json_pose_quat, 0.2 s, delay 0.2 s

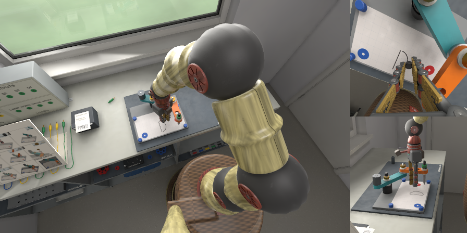R 420 205 75, 0 0 -100, 64 -77 0, 16. Camera 39 188 875, 44 -5 -90, -10 -99 0
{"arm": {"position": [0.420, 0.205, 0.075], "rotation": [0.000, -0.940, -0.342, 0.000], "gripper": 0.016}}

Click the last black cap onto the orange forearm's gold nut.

{"arm": {"position": [0.422, 0.204, 0.159], "rotation": [0.000, -0.940, -0.342, 0.002], "gripper": 0.009}}
